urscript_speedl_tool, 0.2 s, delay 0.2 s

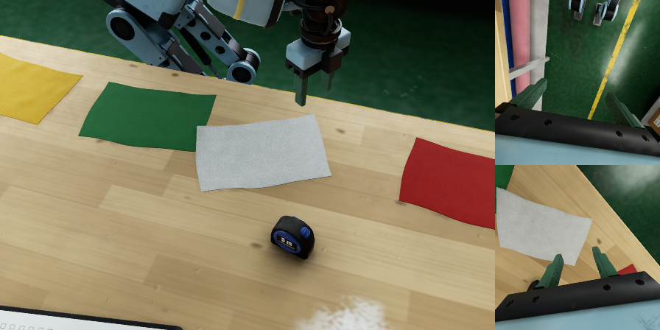R 113 673 730, 0 100 0, 78 0 62, 55. L 241 564 1154, 0 100 0, 29 0 96, 110. Camera 802, -1 77 63, 100 2 0

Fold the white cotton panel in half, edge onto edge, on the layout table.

speedl(in_tool([-0.042, 0.000, 0.115, -0.03, -0.04, 0.85]), a=5) # right
rq_move(157) # right
speedl(in_tool([0.000, 0.000, 0.000, 0.00, 0.00, 0.00]), a=5) # left
rq_move(0) # left
